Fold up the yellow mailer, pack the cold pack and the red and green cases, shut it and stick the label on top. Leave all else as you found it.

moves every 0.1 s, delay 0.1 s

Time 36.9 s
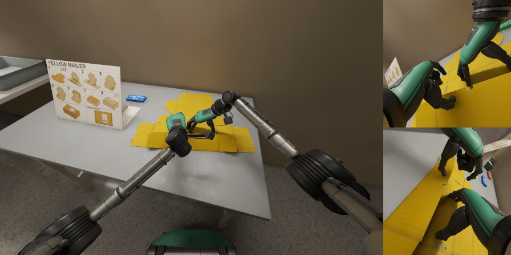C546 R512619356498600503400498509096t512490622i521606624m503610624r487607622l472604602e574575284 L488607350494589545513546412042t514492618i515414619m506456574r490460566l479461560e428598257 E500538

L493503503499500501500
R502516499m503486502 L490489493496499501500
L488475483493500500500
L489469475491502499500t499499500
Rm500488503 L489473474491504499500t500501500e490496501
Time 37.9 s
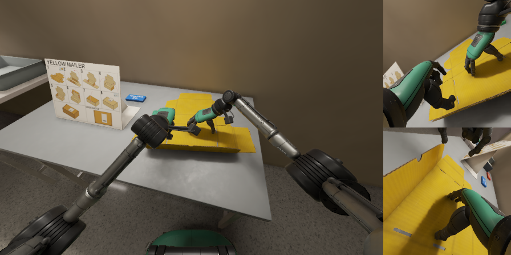C547 R512618356497600502400497508096t514488622i521606624m505605625r487607622l472604602e575575282 L480592336502595530491530405042t515492618i515414619m506456574r490460566l479461560e416594254 E500538

Rm499490503 L494496500500520500500
L494496500500520500500
Rm498490502 L494497499499519500500
L493498499499519500500
Rm498491502 L492499498499520500500
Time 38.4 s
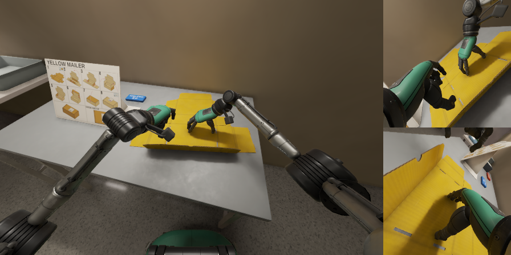C547 R512618356497600502400497508096t514489622i521606624m505605626r487607622l472604602e575575282 L478590335511596527460529413042t515492618i515414619m506456574r490460566l479461560e403588251 E500538

L490501496500520499500
L489502494500520498500
L488504492501520497500e474480487
Rm499492502 L487504491501520497500
L486506490501519497500
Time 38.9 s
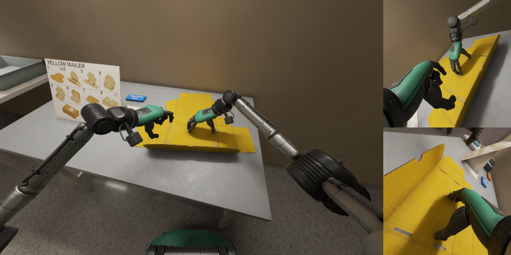C547 R512618356497600502400497508096t514489622i521606624m504605626r487607622l472604602e575575282 L472590331522595523433532433042t515492618i515414619m506456574r490460566l479461560e390579245 E500538

L485506489501519497500
Rm498492502 L485507488501519497500
Rm498493502 L485507488502520497500
L485507489502520496500
L486507490502519496500
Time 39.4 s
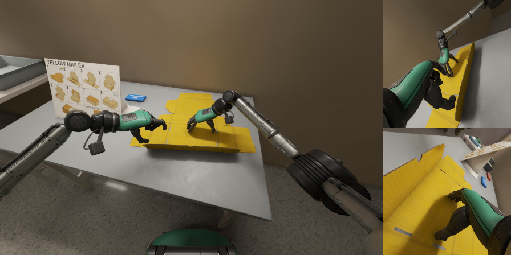C547 R512618355497600502400497508096t514489622i521606624m504605625r487607622l472604602e575575282 L465593324534593517417538459042t515492618i515414619m506456574r490460566l479461560e385574239 E500538

L491504494501512498500
hold
Rm498494502 L500501501499501500500
hold
hold
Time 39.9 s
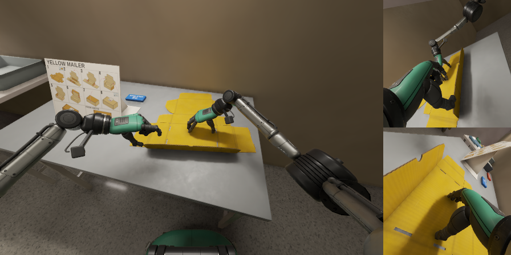C547 R512618355497600502400497508096t514489622i521606624m504605625r487607622l472604602e575575282 L462594322539591513413541472042t515492618i515414619m506456574r490460566l479461560e385574238 E500538

hold
Rm498494502
Rm498495502
hold
hold
hold
hold
hold
Rm498496502
hold
hold
hold
Rm498496501
hold
hold
hold
Rm498496502
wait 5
Rm498497503
hold
hold
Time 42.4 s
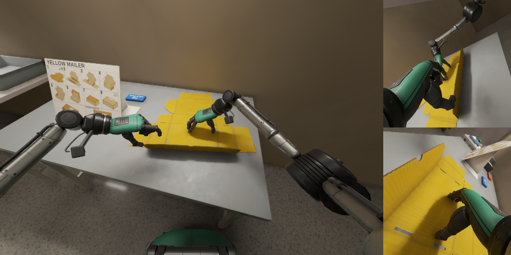C547 R512618355498600502400497508096t514489622i521606624m504606625r487607622l472604602e575575282 L462594322539591513413541472042t515492618i515414619m506456574r490460566l479461560e385574239 E500538

hold
L500502502
Rm498497501
hold
hold
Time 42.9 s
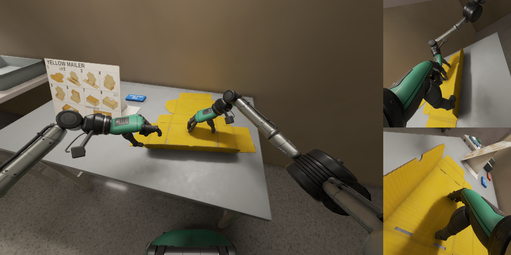C547 R512618355497600502400497508096t514490622i521606624m504606625r487607622l472604602e575575282 L462594322539591513413541472042t515492618i515414619m506456574r490460566l479461560e385574238 E500538

hold
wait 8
L499516505500499499500
L498530509501499497500
L498528517501499496500
L499513525501500497500
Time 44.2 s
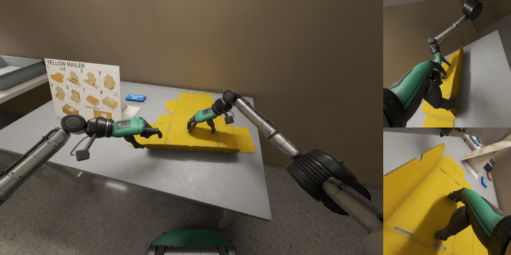C547 R512618355498600502400497508096t514490622i521606624m504606625r487607622l472604602e575575282 L461601323541590514415543471042t515492618i515414619m506456574r490460566l479461560e388579238 E500538

L503500532501503496500
L510494535501507495500
L519494534501509494500t499501501
L528498530501509496500
L536504521501509498500
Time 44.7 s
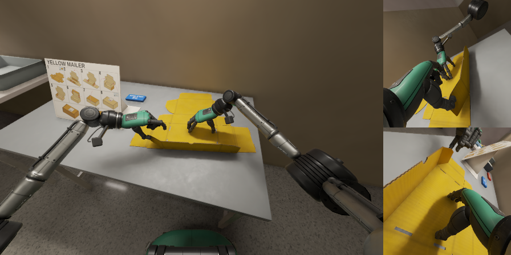C547 R512618355498600502400497508096t514489622i521606624m504606625r487607622l472604602e575575282 L466600338549586511416550480043t515493618i515414619m506456574r490460566l479461560e400583255 E500538

Rm498498502 L540509512500509500500
L540512501500508502500t501500500
L538513491500507503500
L533514481500505503500
L527514475499503502500
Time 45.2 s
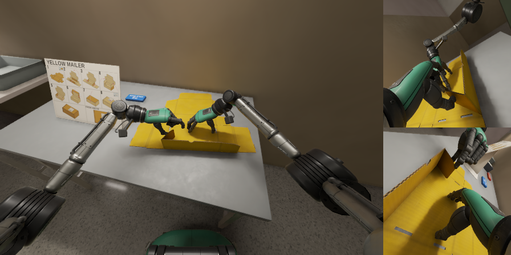C547 R512618355498600502400497508096t514490622i521606624m504606625r487607622l472604602e575575282 L486605339548587505413548493043t515493619i515414619m506456574r490460566l479461560e410586263 E500538

L518512477
L510508484
L500500499500500501500
L492492512t501500500
Rm498498501 L481482522e496487514
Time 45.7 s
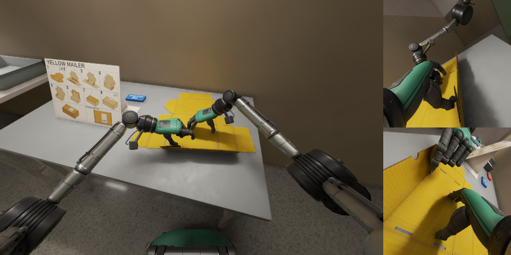C547 R512618355498600502400497508096t514490622i521606624m504606625r487607622l472604602e575575282 L491607331546589504412546494043t514493619i515414619m506456574r490460566l479461560e409587260 E500538

L473476525e494484516
L467474526e493483515
L465476526t500498497i500503496
L466479529499496505500t501491488i501508488
L469483532498491510500t501488489i501510490
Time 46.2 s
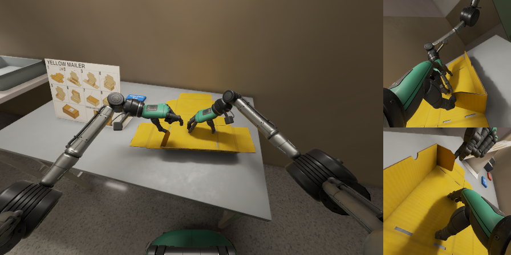C547 R512619356498600502400498508096t514490622i521606624m504607625r487607622l472604602e575575282 L477596343546589504412546494041t515492617i515416617m506456574r490460566l479461560e406579268 E500538

L473490536497488513500t500492499i500507500m500500499r500499499l500500499
L476497539497487514500t500501499i500500498m500500499r500499500l501500500
L480506540498488513500t500500498i500501498m499500500
L483514539500488511500t500501495i500500495m500500501
L485524538502488508500t500499497i500502498
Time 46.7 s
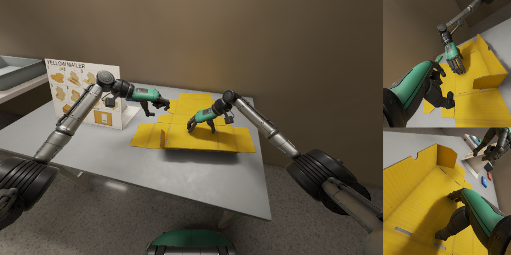C547 R512619356498600502400498508096t514490622i521606624m504607625r487607622l472604602e575575282 L463593361525597507407526474028t516483609i516424608m506456574r490459566l479461560e408569278 E500538

L487531537504488506500t500498500i501506498m501500500r500500499
Rm498497502 L489538535505488505500t501488497i502514495m500500497r500500497l500500498
L491541533504488505500t500497499i500502500m500500499r500501500l499500500
L494542528503490505500t500501500i499496502m500500501
L496539522503493504500t500505501m500500502l500500501
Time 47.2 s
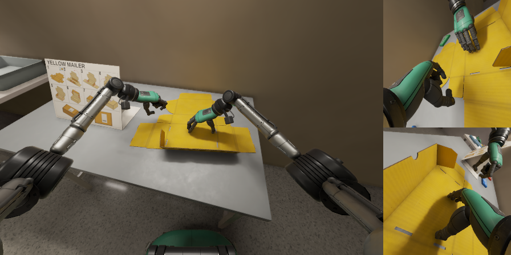C547 R512618356498600502400498508096t514490622i521606624m504606625r487607622l472604602e575575282 L456609378512598516412518456017t516476606i517432606m506456573r490460565l479461559e415570282 E500538

L498537514503496502500
L500533508
L501522504i500499500
hold
hold
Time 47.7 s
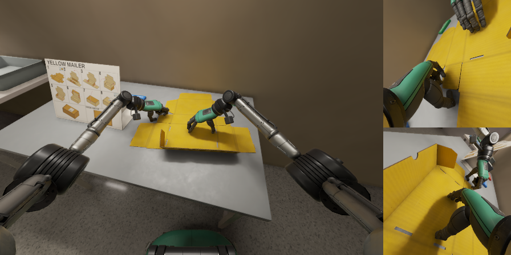C547 R512618356498600502400498508096t514490622i521606624m504606625r487607622l472604602e575575282 L455623383509598519414517452025t517481606i516426608m506456574r490460566l479461559e421571284 E500538

Rm498497502
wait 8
Lt500501501
hold
hold
L504504502
R500517499 L508505502
R498517499 L512505502
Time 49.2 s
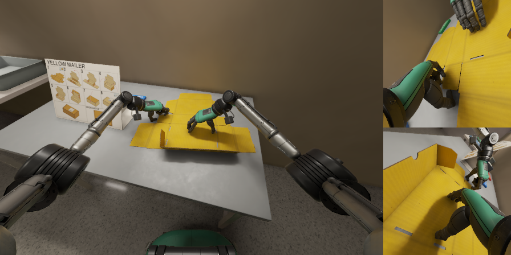C547 R512619356498600502400497508096t514489622i521606624m504606625r487607622l472604602e575575283 L456623383509598520414517452025t516481607i516425608m506456574r490460566l479461559e421571284 E500538

R497518499 L514505501
R497518499m498499502 L514506501
L513506501t503497499
Rm498503502 L511505502t505496499
Rm498505502 L510504502t506495498
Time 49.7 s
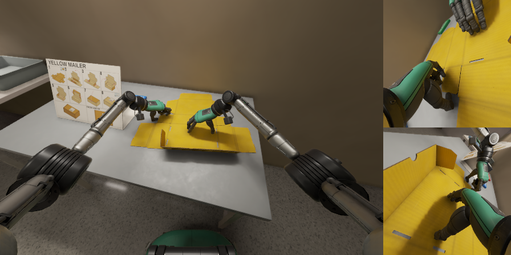C547 R511619356497600502400497508096t515488622i521606624m504602626r487607622l472604602e575575283 L458623384508598520414516452029t512485608i516425608m506456574r490460566l479461559e422572284 E500538

L510501502t507494498
Rm498507501 L510496502t508493498
L511490502t509492497
Rm498509500 L514483501t509491496
L518478501499500499500t509490495e495495501
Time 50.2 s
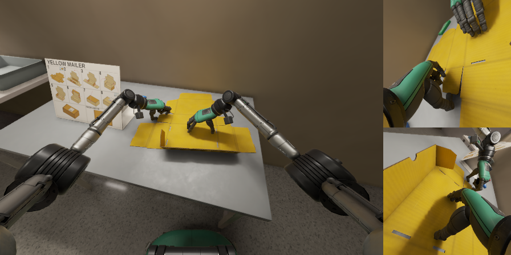C547 R511618356497600502400496508096t516488622i521606624m504602626r487607622l472604602e575575282 L458619383508598520414517453030t513485609i516425608m506456574r490460566l479461559e421571284 E500538

Rm497510500 L522477500t509489494
Rm497511500 L526480500t509489494
Rm498512500 L526487500t506495497i499497500
Rm498512499 L517494501t503504508i499491507
Rm499510499 L503496502t500511516i499492510
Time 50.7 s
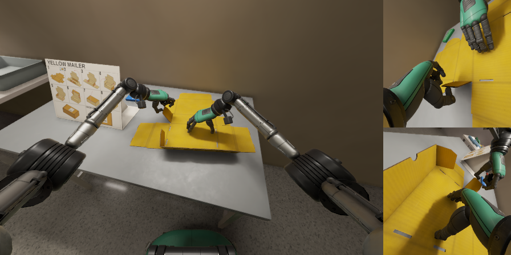C547 R511618356497600502400497509096t515490622i521606624m503609626r487607622l472604602e574575283 L466606383509598519413517453021t518476603i516422609m506456574r490460566l479461559e419568285 E500538

Rm499506499 L490496504499498497500t499515517i500494509
L483497505498495493500t499513512i500496505
Rm500501500 L478498507497492489500t499509505
R501517498m500498501 L477501507497491487500t497504500
Rm500495501 L483516506499494490500t498501498
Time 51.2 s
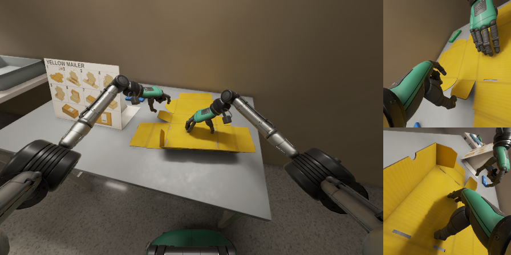C547 R511618356499600502400499509096t516489622i521606624m503615624r487607622l472604602e574575283 L458604384520597517421526444043t515493621i515414619m506456574r490460566l479461559e416568283 E500538

Rm501493502 L491528504501498494500t500499497
Rm501492502 L497524502
Rm501491502 L500511501
Rm501489503 L500502501
Rt502504501m501488503 L500502501
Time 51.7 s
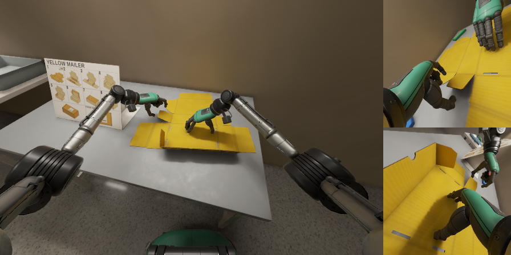C547 R511619356499600502400499509096t516488622i521605624m503614623r487607622l472604602e574575283 L456611384524595519423531443042t515492618i515414619m506456574r490460566l479461559e417571282 E500538

Rm502487503
Rm502485503
Ri500502499m502484503
Rm502483503
Rm502482503
Rm502481504
Ri500504499m502481504
Ri500505498m502481503
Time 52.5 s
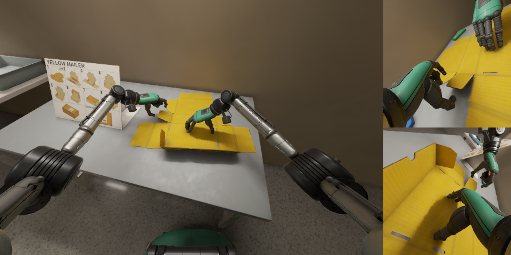C547 R511619356498600502400498509096t516487622i521603625m503610624r487607622l472604602e574575283 L456611385524595519423531443043t515492618i515414619m506456574r490460566l479461559e417571282 E500538

Rm502481503
Ri500501500m502481503
Ri500499501
Rt501506501i500498501 L500502502
Rm502486503 L503509502
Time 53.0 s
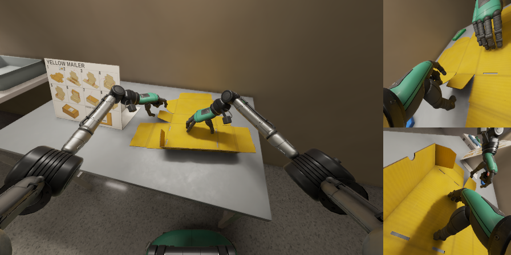C547 R511618356497600502400497509096t517487622i521607624m504604625r487607622l472604602e574575282 L456611385524595519423530443043t515492618i515414619m506456574r490460566l479461559e417571282 E500538

L507517503500500499500
Rt501505501m502487503 L514517501500501499500
L521508500501501498500
Rt500504501m502488503 L520494500502502497500
L514484501502502497500
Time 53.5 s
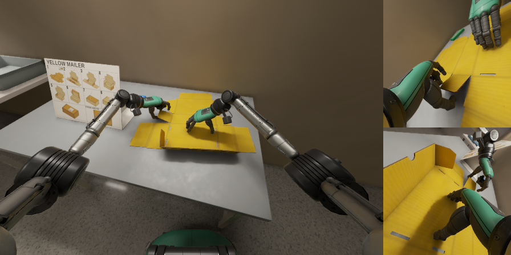C547 R511618356497600502400497509096t517487622i521606624m504604625r487607622l472604602e574575282 L462616384526595519423533445043t515492618i515414619m506456574r490460566l479461559e421573282 E500538

Rm503489503 L515476502502502498500
Rt500505501 L522474502501503499500
Rm503490503 L532477502500504500500
Rm502491503 L538484502499504501500
Rt499504501 L542496501498503502500t499499500e516493510
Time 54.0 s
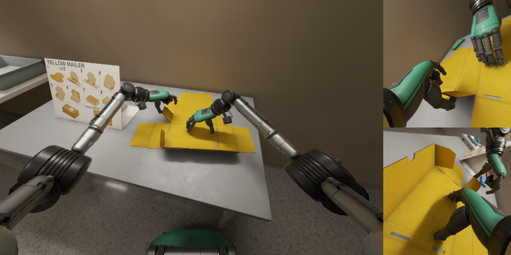C547 R511618356497600502401497510096t517488622i521606624m504604626r487607622l472604602e574575282 L474604384530593520421536449043t515493618i515414619m506456574r490460566l479461559e424571285 E500538

Rm502491502 L543507500498502502500e519495508
L539520499498502502500
Rm502492502 L533529499498501502500
Rm502493502 L522530499
Rt499505501m502494502 L513523501
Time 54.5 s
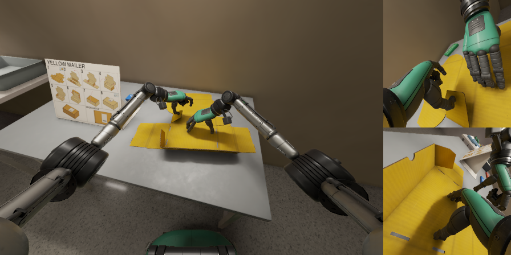C547 R511618356497600502401496510096t517487622i521606624m504604626r487607622l472604602e574575282 L493611383527595516419531451043t514493618i515414619m506456574r490460566l479461559e435571288 E500538

L505514502
Rm502494502 Lt501500501
Rm502494502 L497495502
Rt499504500m503495502 L492483502t502500501
L484469503501500499500
